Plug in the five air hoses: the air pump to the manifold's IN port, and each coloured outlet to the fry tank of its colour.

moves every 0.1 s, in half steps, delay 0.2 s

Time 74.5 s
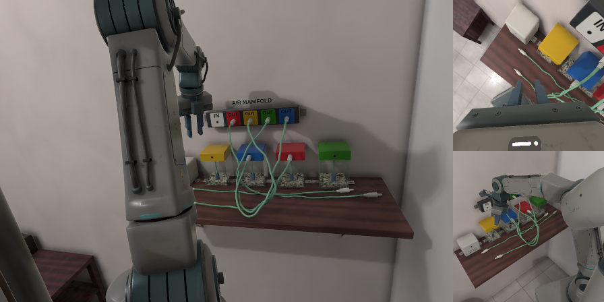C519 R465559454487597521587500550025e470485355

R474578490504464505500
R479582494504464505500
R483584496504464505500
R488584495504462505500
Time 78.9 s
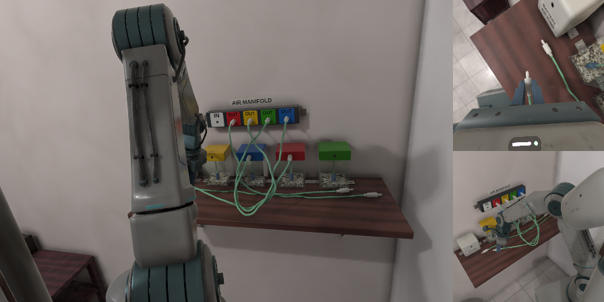C519 R455599450479596519571501570013e467491367

R516472507497538497500
R519470507500538497500
R520474509502538499500e484496487
R522476511503538500500e484496490
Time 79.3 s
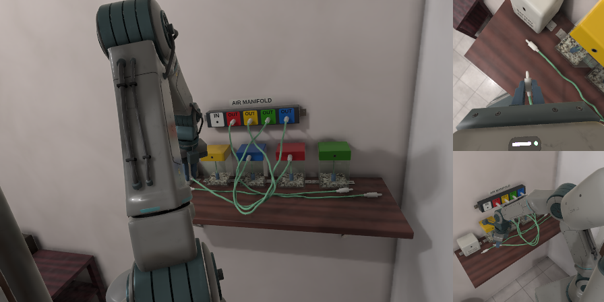C519 R458593451488597522588501547013e464489363

R523480512503538500500
R526482515503538500500
R525484518503536500500
R525488521503536500500
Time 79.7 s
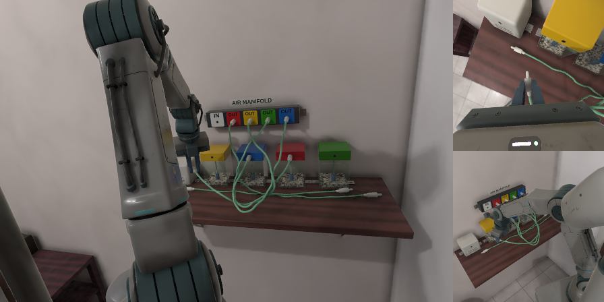C519 R463588454495597526598500520013e461488361

R522494523504538499500
R519500526504538499500
R513506525503534500500
R512510524503528500500
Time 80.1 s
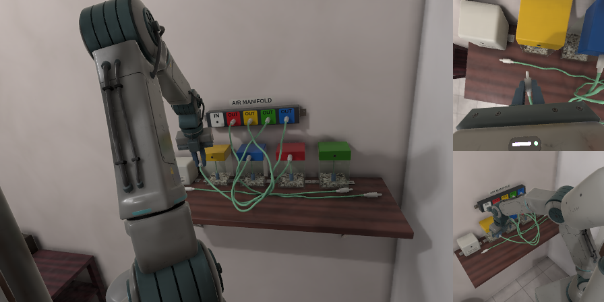C519 R468585458503596528600499492013e459489363

R509510521503516500500
R505510519
R503506513
R502504506
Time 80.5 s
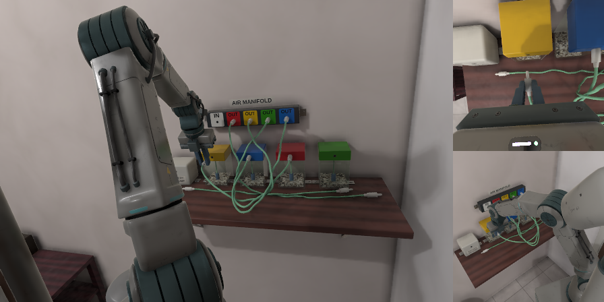C519 R471587463509595529596500473013e456492367

hold
hold
hold
R504498505498502501500
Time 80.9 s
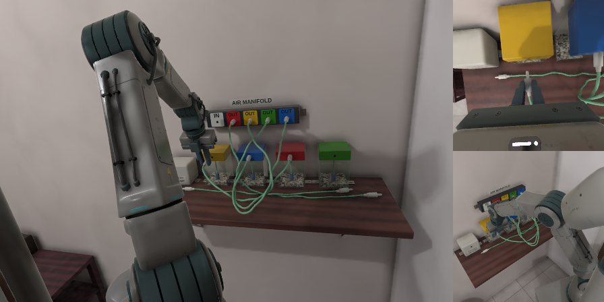C519 R471588465509595529596500473013e456493369

R509498511
R511500517
R511500519
R508500519
R506500516
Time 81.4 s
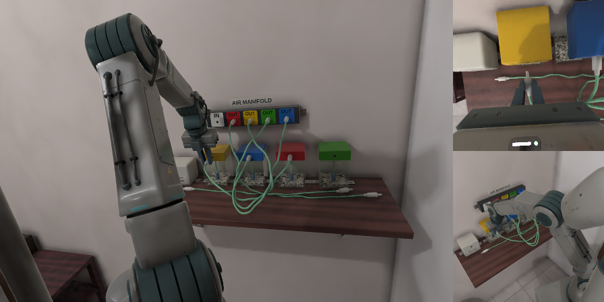C519 R473588467508595529596500472013e456494371

R503498513
R505500512
R506500513
R506500516
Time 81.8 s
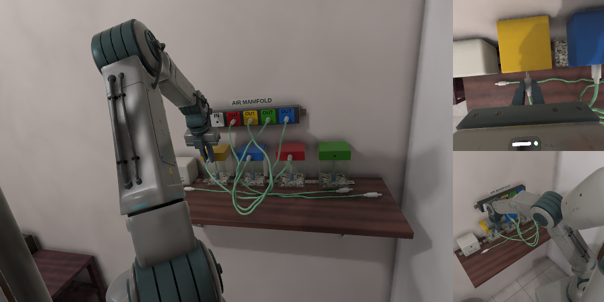C519 R474588471508595529596500472013e456496374

R508500522504500499500
R508500525506500498500
R509500529509500498500
R509500529509500498500
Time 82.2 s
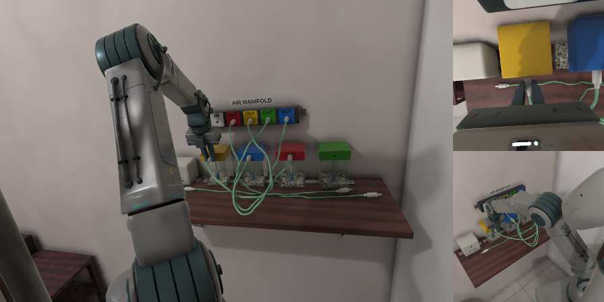C519 R474588473508595529596500472013e457497376

hold
hold
R505500519507500499500
R502500512504500499500
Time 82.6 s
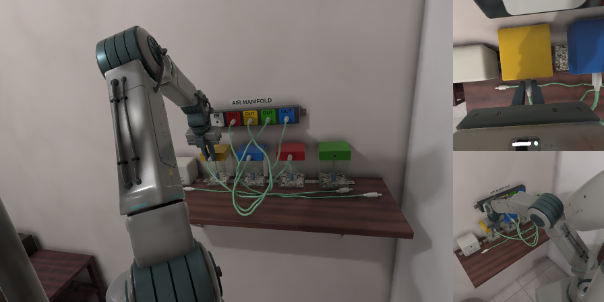C519 R475588474509595529596500472013e456498378

R500500503503500500500
R500498497501500502500
R499498496500500500500
hold
